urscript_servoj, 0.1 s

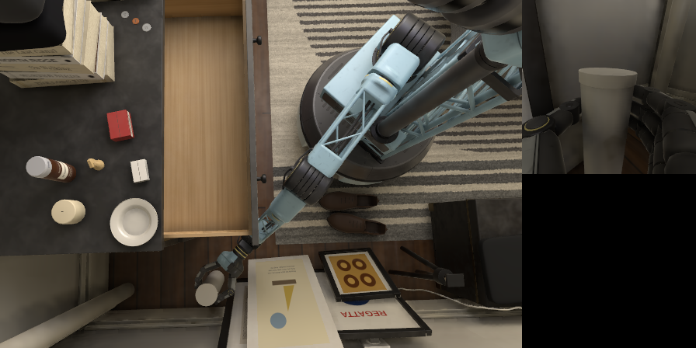R joints -96 93 -3 60 5 -65 90, -6 1019 299, -4 100 4, 100 4 2, 70, tips 0 -52 175, 30 41 178, 0 41 178, -30 41 178. Torso joints 101. Camera 39 676 1698, 8 -10 -99, -73 -68 0
servoj([-1.6795, 1.6207, -0.0592, 1.0510, 0.0845, -1.1403, 1.5757])
rq_move(138)
set_thumb([0.000, -0.052, 0.175])
set_index([0.030, 0.041, 0.178])
set_middle([0.000, 0.041, 0.178])
set_ring([-0.030, 0.041, 0.178])
set_torso([0.101])

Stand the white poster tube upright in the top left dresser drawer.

servoj([-1.6940, 1.5543, -0.0084, 1.1861, 0.2311, -1.2251, 1.4796])
rq_move(162)
set_thumb([0.000, -0.019, 0.169])
set_index([0.030, 0.022, 0.174])
set_middle([0.000, 0.022, 0.174])
set_ring([-0.030, 0.023, 0.174])
